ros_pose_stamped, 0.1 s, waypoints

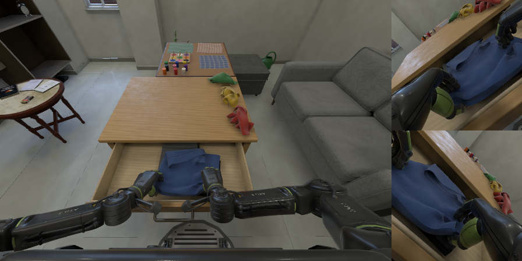R 326 -47 715, 17 -4 -99, 97 17 16, 36, tips 15 21 124, 21 73 125, 4 72 125, -13 73 122, -28 75 109. L 311 158 718, 12 -15 -98, -98 15 -14, 34, tips 15 -22 124, 21 -71 125, 4 -71 125, -12 -72 122, -28 -74 109. Base. Head 0 50. Camera 97 1 1337, 64 0 -77, 0 -100 0
right_pose: {position: {x: 0.3259, y: -0.0468, z: 0.7150}, orientation: {x: 0.643, y: 0.761, z: 0.039, w: 0.076}}
right_gripper: {position: 0.0364}
right_thumb: {thumb_x: 0.0151, thumb_y: 0.0211, thumb_z: 0.1243}
right_index: {index_x: 0.0207, index_y: 0.0726, index_z: 0.1251}
right_middle: {middle_x: 0.0041, middle_y: 0.0724, middle_z: 0.1250}
right_ring: {ring_x: -0.0126, ring_y: 0.0725, ring_z: 0.1216}
right_little: {little_x: -0.0277, little_y: 0.0747, little_z: 0.1093}
left_pose: {position: {x: 0.3105, y: 0.1576, z: 0.7184}, orientation: {x: 0.644, y: -0.759, z: 0.096, w: 0.004}}
left_gripper: {position: 0.0343}
left_thumb: {thumb_x: 0.0152, thumb_y: -0.0218, thumb_z: 0.1241}
left_index: {index_x: 0.0207, index_y: -0.0714, index_z: 0.1253}
left_middle: {middle_x: 0.0040, middle_y: -0.0709, middle_z: 0.1250}
left_ring: {ring_x: -0.0123, ring_y: -0.0719, ring_z: 0.1216}
left_little: {little_x: -0.0275, little_y: -0.0739, little_z: 0.1090}
base: {forward: 0.0000, left: 0.0000, turn_left: 0.000}
head: {pan: 0.000, tilt: 0.871}

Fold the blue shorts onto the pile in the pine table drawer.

right_pose: {position: {x: 0.3363, y: -0.0467, z: 0.7222}, orientation: {x: 0.643, y: 0.762, z: 0.034, w: 0.069}}
right_gripper: {position: 0.0361}
right_thumb: {thumb_x: 0.0150, thumb_y: 0.0215, thumb_z: 0.1243}
right_index: {index_x: 0.0205, index_y: 0.0728, index_z: 0.1255}
right_middle: {middle_x: 0.0040, middle_y: 0.0724, middle_z: 0.1251}
right_ring: {ring_x: -0.0126, ring_y: 0.0727, ring_z: 0.1217}
right_little: {little_x: -0.0276, little_y: 0.0745, little_z: 0.1093}
left_pose: {position: {x: 0.3201, y: 0.1567, z: 0.7253}, orientation: {x: 0.643, y: -0.759, z: 0.103, w: 0.002}}
left_gripper: {position: 0.0349}
left_thumb: {thumb_x: 0.0151, thumb_y: -0.0211, thumb_z: 0.1249}
left_index: {index_x: 0.0206, index_y: -0.0714, index_z: 0.1253}
left_middle: {middle_x: 0.0041, middle_y: -0.0713, middle_z: 0.1251}
left_ring: {ring_x: -0.0123, ring_y: -0.0720, ring_z: 0.1220}
left_little: {little_x: -0.0275, little_y: -0.0744, little_z: 0.1088}
base: {forward: -0.0001, left: -0.0001, turn_left: 0.000}
head: {pan: -0.008, tilt: 0.871}
